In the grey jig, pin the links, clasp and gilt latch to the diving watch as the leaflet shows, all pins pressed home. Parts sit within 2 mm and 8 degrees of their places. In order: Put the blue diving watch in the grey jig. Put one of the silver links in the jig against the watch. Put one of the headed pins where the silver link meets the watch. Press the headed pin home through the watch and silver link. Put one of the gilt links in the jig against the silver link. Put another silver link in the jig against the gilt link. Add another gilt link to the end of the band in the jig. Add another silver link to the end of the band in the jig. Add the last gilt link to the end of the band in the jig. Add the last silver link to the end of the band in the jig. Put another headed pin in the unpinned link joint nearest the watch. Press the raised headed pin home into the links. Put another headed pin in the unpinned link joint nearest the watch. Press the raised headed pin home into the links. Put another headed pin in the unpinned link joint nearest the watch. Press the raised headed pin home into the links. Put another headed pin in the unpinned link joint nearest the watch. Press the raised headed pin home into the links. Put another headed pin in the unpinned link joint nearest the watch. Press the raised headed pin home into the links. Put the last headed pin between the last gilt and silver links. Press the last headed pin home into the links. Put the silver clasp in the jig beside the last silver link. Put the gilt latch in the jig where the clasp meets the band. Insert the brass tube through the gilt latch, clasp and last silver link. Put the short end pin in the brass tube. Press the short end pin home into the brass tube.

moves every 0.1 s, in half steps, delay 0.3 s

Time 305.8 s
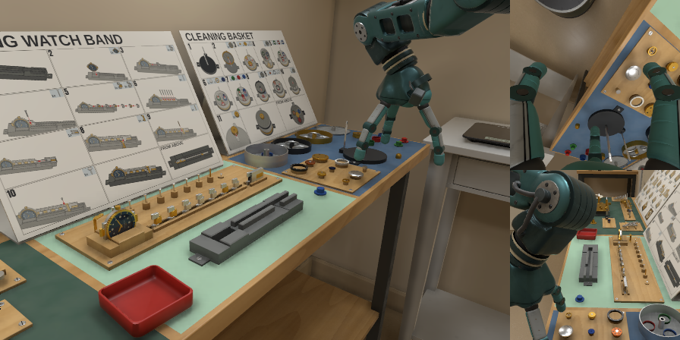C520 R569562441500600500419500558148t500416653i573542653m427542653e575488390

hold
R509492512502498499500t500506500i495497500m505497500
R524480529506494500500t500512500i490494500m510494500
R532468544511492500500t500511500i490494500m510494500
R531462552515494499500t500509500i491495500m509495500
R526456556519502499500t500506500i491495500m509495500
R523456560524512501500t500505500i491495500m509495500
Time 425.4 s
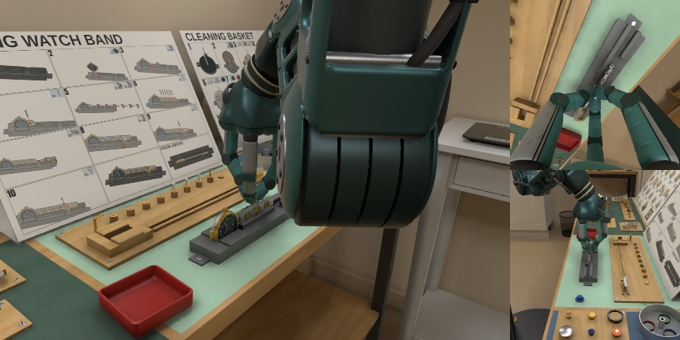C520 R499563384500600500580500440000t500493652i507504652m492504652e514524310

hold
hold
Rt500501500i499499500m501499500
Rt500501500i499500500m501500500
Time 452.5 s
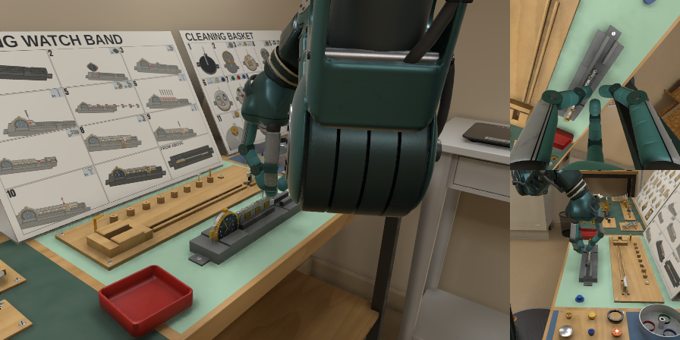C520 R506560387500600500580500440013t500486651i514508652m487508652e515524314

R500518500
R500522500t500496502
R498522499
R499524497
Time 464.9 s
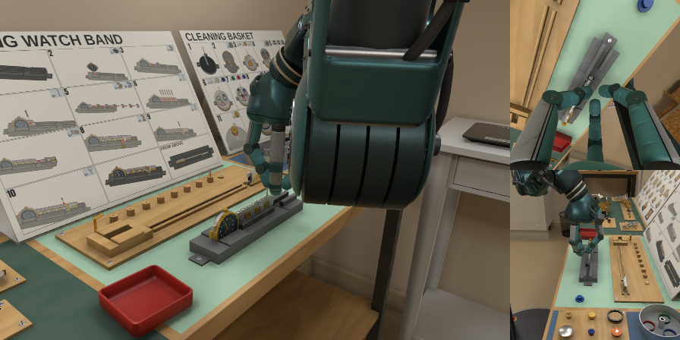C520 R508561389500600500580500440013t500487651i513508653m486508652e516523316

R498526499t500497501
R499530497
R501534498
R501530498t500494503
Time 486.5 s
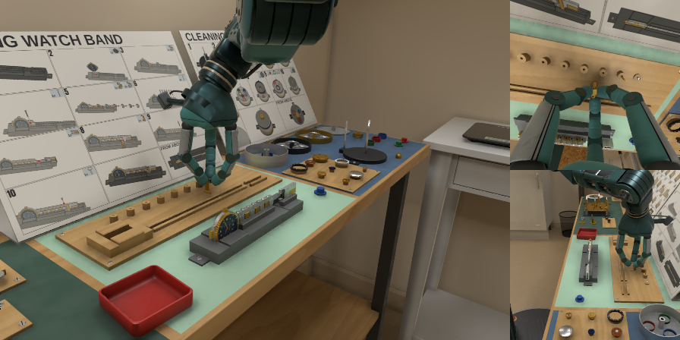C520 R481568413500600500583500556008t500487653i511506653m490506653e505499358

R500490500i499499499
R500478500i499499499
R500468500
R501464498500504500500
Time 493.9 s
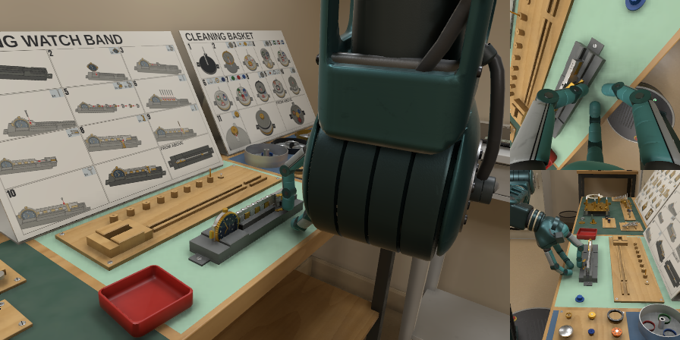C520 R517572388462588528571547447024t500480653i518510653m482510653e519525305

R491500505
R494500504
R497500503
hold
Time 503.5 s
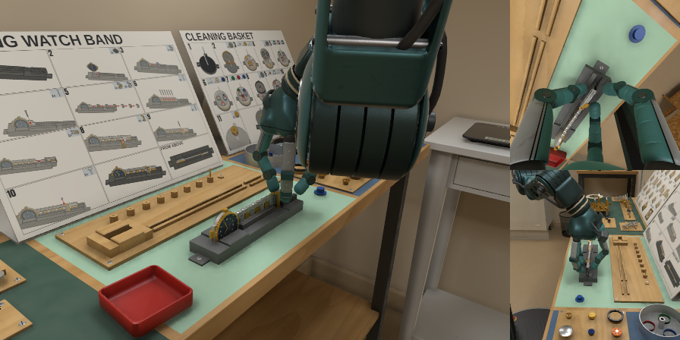C520 R512567398500600500580500440029t500477653i520511652m481511652e518521324

R499500493
R503502497
R505500498
hold
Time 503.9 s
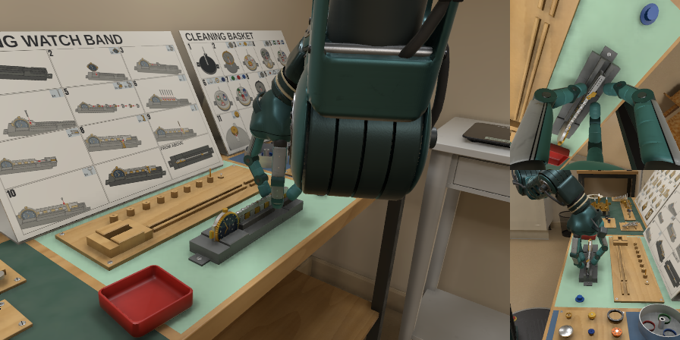C520 R509567393500600501580500440029t500477653i520511652m481511652e516523318

hold
hold
hold
hold
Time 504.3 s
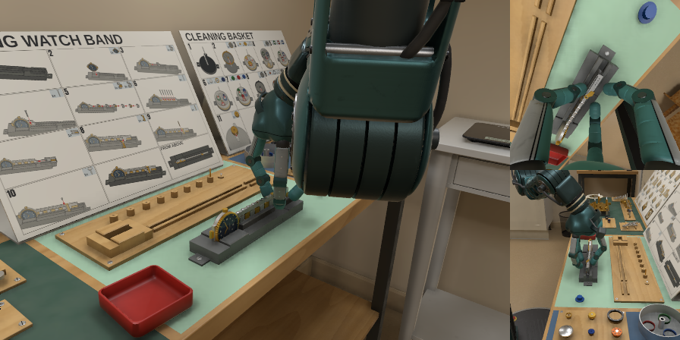C520 R510567393500600500580500440029t500477653i520511652m481511652e516523318

R501500498
hold
hold
R500500500
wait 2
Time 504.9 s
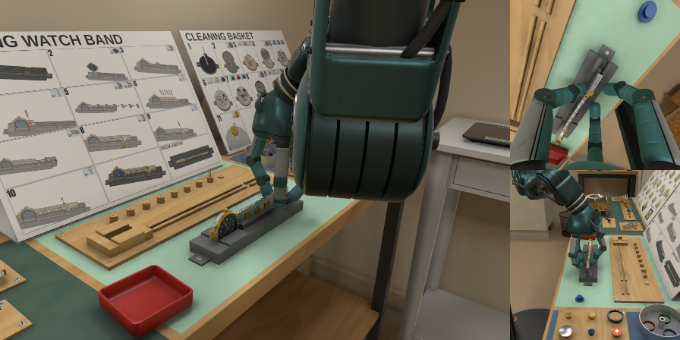C520 R510567393500600500580500440029t500477653i520512652m481511652e516523318

R499500502
R497498503
R497498503
R497498501
hold
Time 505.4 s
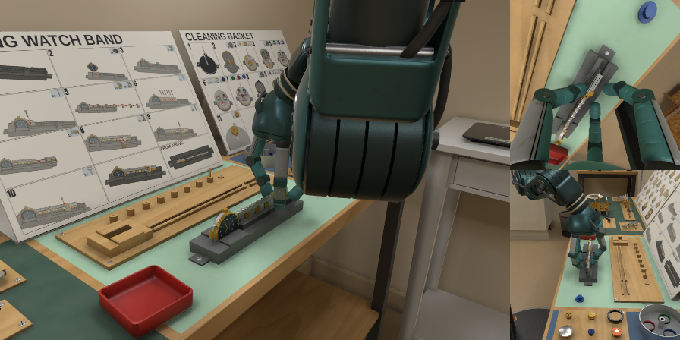C520 R510567393500600500580500440029t500477653i520511652m481511652e516523318

R500498500
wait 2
R500482500
R496464505t500503500i498499500m502499500
R470462528t500505500i496498500m504498500
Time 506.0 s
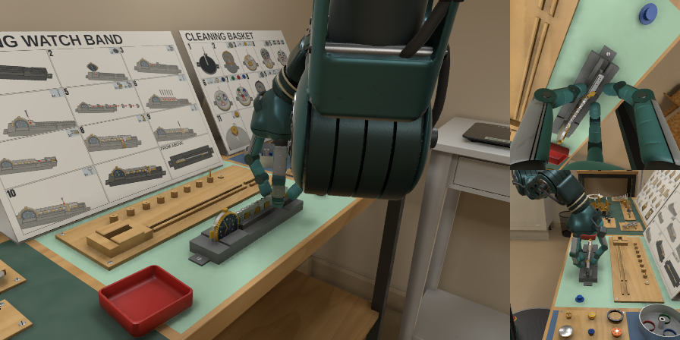C520 R510567393500600500580500441029t500477653i520512652m481511652e516523318

R443470556t500505500m504498500
R425480576t500505500i496498500m504497500
R418490586i496498500
R417498590t500501499i499499499m502499499
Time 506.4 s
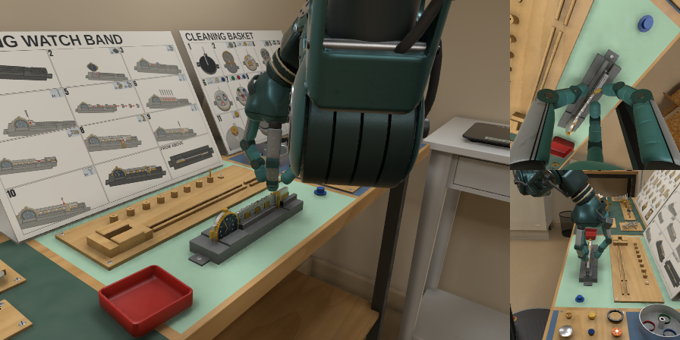C520 R504560399500600500580500440022t500481653i517510652m483510652e515521325

R420504587t500501500i499499500m501499500
R434514571t500501500m501499500
R450522554
R471520531
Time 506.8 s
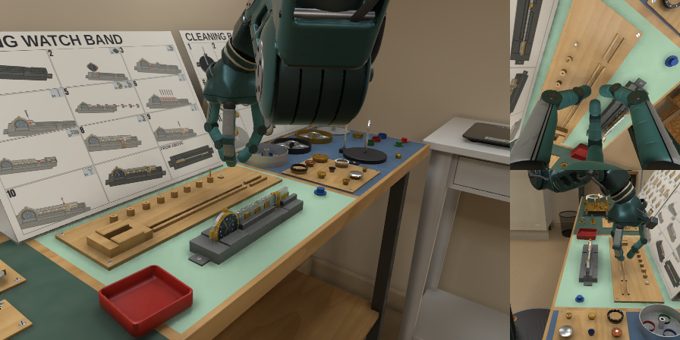C520 R486559418500600499580499441016t500484652i514508652m486508652e508512343

R491512511i499499500
hold
hold
hold
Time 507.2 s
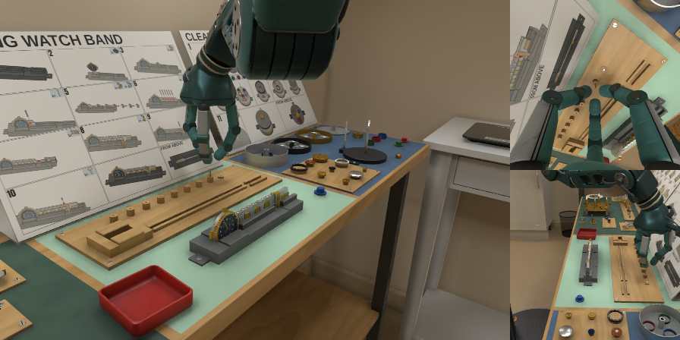C520 R479563425500600500580500441014t500485652i514508652m487508652e505506350

hold
R500518500
R500532500
R500530500
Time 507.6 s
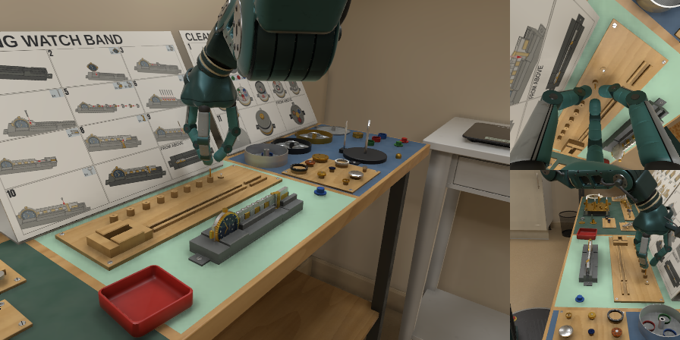C520 R479563425500600500580500440013t500485652i513508652m487508652e505507350

R500516500
R500508500
hold
hold
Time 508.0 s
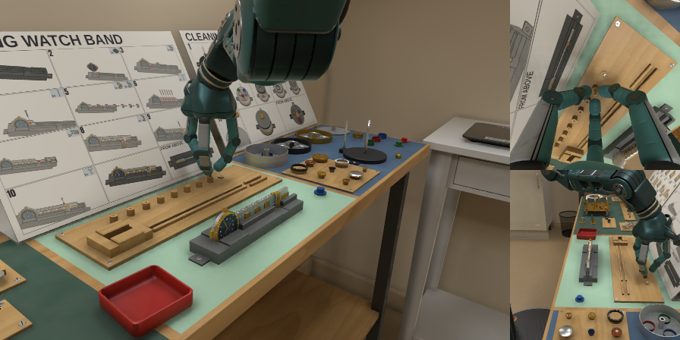C520 R479568425500600500580500441013t500485652i513508652m487508652e505507350

Rt500503500i498499500m502499500
Rt500505500i496498500m504498500
Rt500505500m504498500
Rt500505500i496498500m504498500
Rt500505500i496498500m504497500
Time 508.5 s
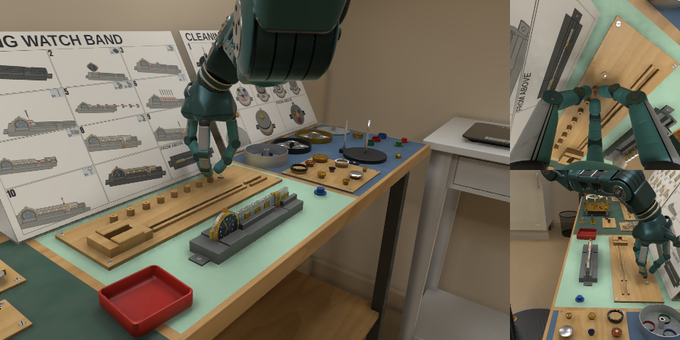C520 R479569425500600500580500440011t500487652i512507652m488507652e505507350

Rt500505500i496498500m504497500
Ri495497500m505497500
Rt500502499i497498498m503498498
Rt500502498
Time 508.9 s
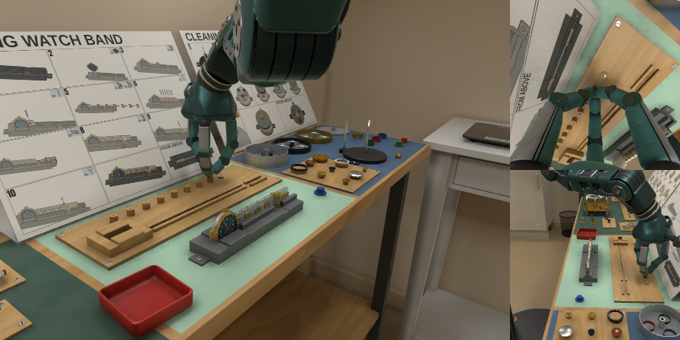C520 R479569425500600500580500440001t500493653i508505653m492505653e505507350

hold
hold
R500490500
R501478498
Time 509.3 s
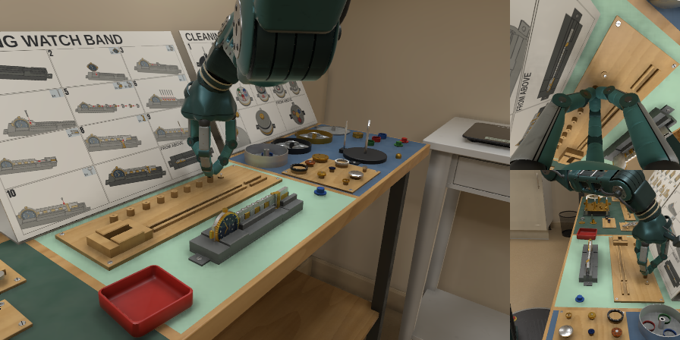C520 R479569425500600500580500440000t500494653i508504653m493504653e505507350

R501468498
R502462495500498500500
R523462473500488500500
R548468445498476499500
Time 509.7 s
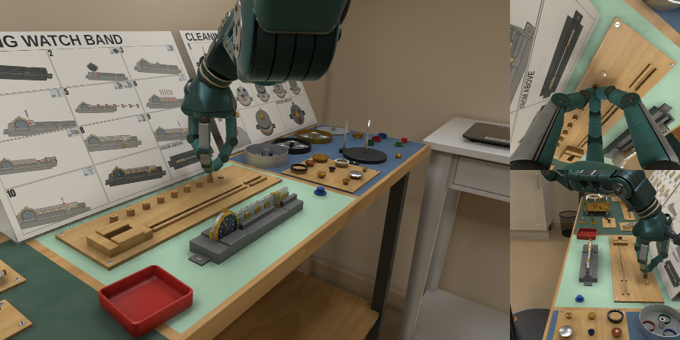C520 R480567425500600500580500440000t500494652i508505653m493504653e505507349

R565478422498464499500
R574486412498458499500
R577494409498456499500
R575498413497456501500
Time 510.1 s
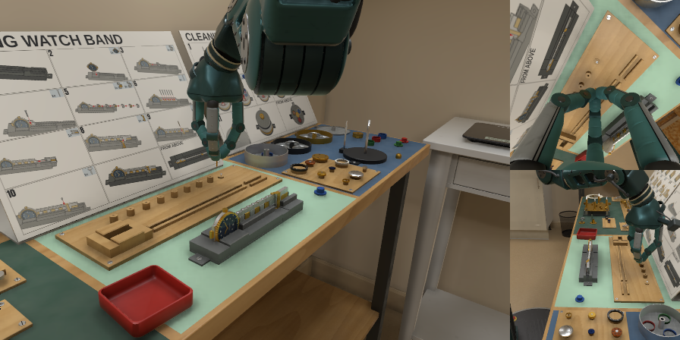C520 R486558418500600501587500450000t500494652i508505653m493504653e510512342

R564504423497460501500
R551508439498466499500
R529510465498480499500
R510510487
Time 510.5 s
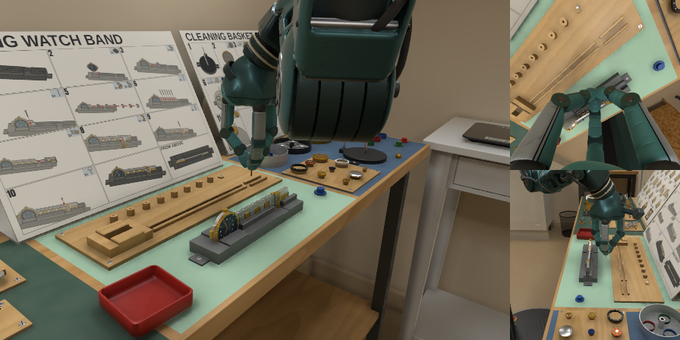C520 R502557399500600501598501480000t500494652i508504653m493504653e516518331

hold
R499502502
hold
hold
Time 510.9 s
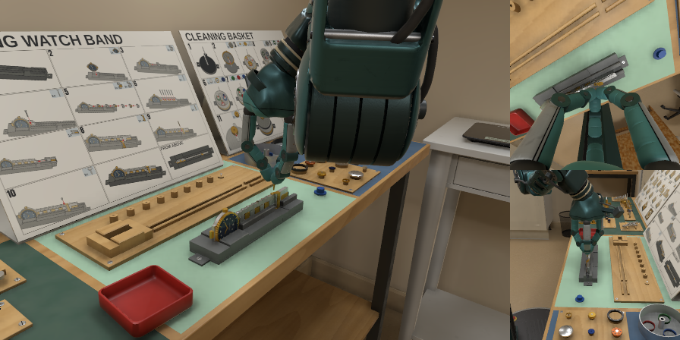C520 R507559392500600501600500492000t500494652i508504653m493504653e518520328

R498500505
R495502511
R497504507
R500506500
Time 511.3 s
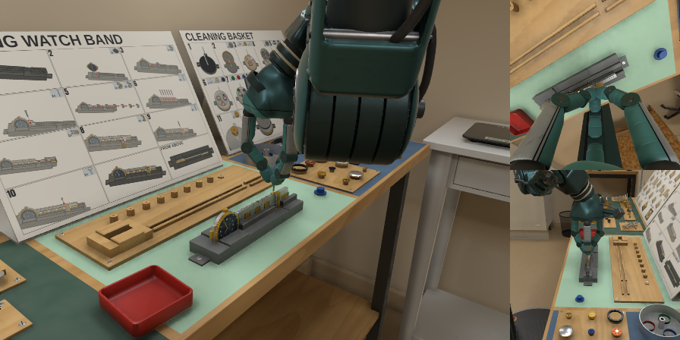C520 R507559393500600500600500492000t500494652i508504653m493504653e517519328

hold
R502504496
hold
R501504498
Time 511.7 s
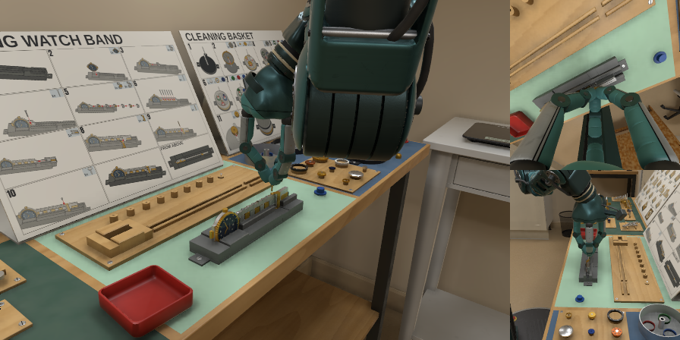C520 R507560394500600500600500492000t500494652i508504653m493504653e517519329

hold
R498500499
hold
R498500499
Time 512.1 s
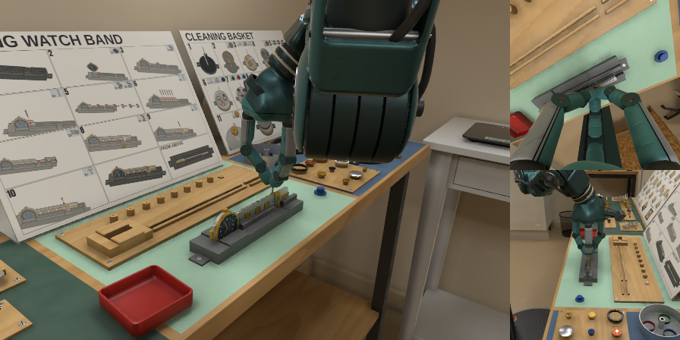C520 R507560394500600500600500492000t500494652i508504653m493504653e517519329

hold
hold
R500504500t500501500i496499498m504499498
R500506500
